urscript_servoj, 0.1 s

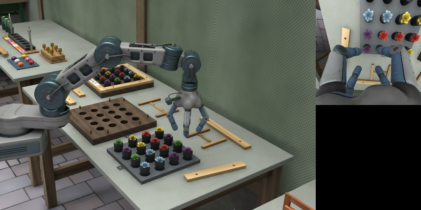R joints 24 -2 46 57 -1 77 -84, 675 -253 148, -1 1 -100, 45 89 0, 63, tips 0 -39 158, 43 0 158, 0 43 158, -43 0 158. Torso joints 577. Base. Camera 87 -1547 894, 31 85 -42, 94 -34 1
servoj([0.4205, -0.0377, 0.8101, 0.9910, -0.0120, 1.3517, -1.4714])
rq_move(155)
set_thumb([0.000, -0.039, 0.158])
set_index([0.043, 0.000, 0.158])
set_middle([0.000, 0.043, 0.158])
set_ring([-0.043, 0.000, 0.158])
set_torso([0.577])
set_base([0.000, 0.000, 0.0000])

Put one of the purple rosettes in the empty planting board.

servoj([0.4147, -0.0306, 0.8724, 1.0283, -0.0104, 1.2434, -1.4223])
rq_move(165)
set_thumb([0.000, -0.037, 0.158])
set_index([0.037, 0.000, 0.158])
set_middle([0.000, 0.037, 0.158])
set_ring([-0.037, 0.000, 0.158])
set_base([0.000, 0.000, -0.0001])
